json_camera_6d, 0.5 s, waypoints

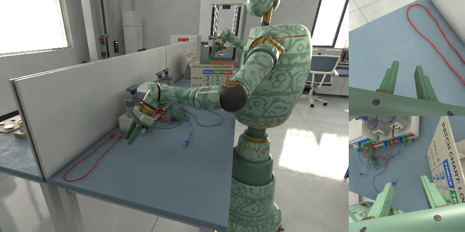R 278 -453 1509, -51 86 -9, 1 10 99, 50. L -176 89 777, -52 85 9, -46 -37 80, 30. Base. Camera 499, 1 -92 -40
{"right": {"position": [0.278, -0.453, 1.509], "rotation": [-0.860, -0.506, 0.059, 0.007, 0.103, 0.995], "gripper": 0.050}, "left": {"position": [-0.176, 0.089, 0.777], "rotation": [-0.716, -0.380, -0.586, -0.462, -0.373, 0.805], "gripper": 0.030}, "base": [0.000, 0.000, 0.000]}

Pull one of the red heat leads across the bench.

{"right": {"position": [0.278, -0.453, 1.509], "rotation": [-0.860, -0.506, 0.059, 0.007, 0.103, 0.995], "gripper": 0.050}, "left": {"position": [-0.176, 0.089, 0.776], "rotation": [-0.716, -0.379, -0.587, -0.462, -0.373, 0.805], "gripper": 0.030}, "base": [0.003, 0.107, -0.002]}
